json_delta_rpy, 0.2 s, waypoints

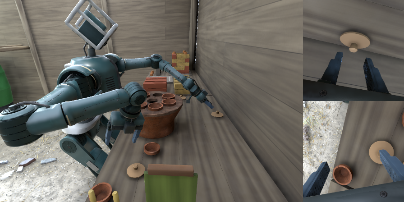R 252 -359 163, -36 11 -93, 84 47 -26, 93. L 708 149 77, 71 -1 -70, 1 100 -1, 40. Base. Camera 429 -852 527, -10 92 -38, 99 9 -5

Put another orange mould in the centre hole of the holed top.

{"right": {"position": {"x": -38.0, "y": -77.7, "z": -44.6}, "rotation": {"roll": -3.8, "pitch": -13.3, "yaw": 2.2}}, "left": {"position": {"x": -0.3, "y": 0.1, "z": 0.4}, "rotation": {"roll": 0.1, "pitch": 0.2, "yaw": 0.2}}, "base": {"forward": -0.2, "left": 0.1, "turn_left": 0.0}}
